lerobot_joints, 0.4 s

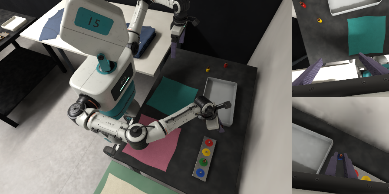R joints 97 4 -93 58 80 -67 37, 672 32 69, 47 17 -86, 34 -94 0, 19. L joints 3 124 25 112 133 -99 32, 314 349 228, 0 0 -100, 0 -100 0, 128. Torso joints 239. Base. Camera 546 -437 945, -30 47 -83, 90 43 -8
{"right_j1.pos": 97.3, "right_j2.pos": 4.1, "right_j3.pos": -93.1, "right_j4.pos": 58.3, "right_j5.pos": 79.7, "right_j6.pos": -67.0, "right_j7.pos": 37.5, "right_grip.pos": 15, "left_j1.pos": 3.4, "left_j2.pos": 124.0, "left_j3.pos": 24.6, "left_j4.pos": 112.0, "left_j5.pos": 132.5, "left_j6.pos": -99.3, "left_j7.pos": 32.3, "left_grip.pos": 100, "t1.pos": 238.9, "forward.pos": 0.0, "left.pos": 0.0, "turn_left.pos": 0.0}

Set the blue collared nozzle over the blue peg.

{"right_j1.pos": 101.9, "right_j2.pos": 14.7, "right_j3.pos": -91.4, "right_j4.pos": 67.7, "right_j5.pos": 82.3, "right_j6.pos": -71.6, "right_j7.pos": 37.9, "right_grip.pos": 10, "left_j1.pos": 3.4, "left_j2.pos": 124.1, "left_j3.pos": 24.7, "left_j4.pos": 111.8, "left_j5.pos": 132.6, "left_j6.pos": -99.4, "left_j7.pos": 32.3, "left_grip.pos": 100, "t1.pos": 237.9, "forward.pos": 0.0, "left.pos": 0.0, "turn_left.pos": 0.0}
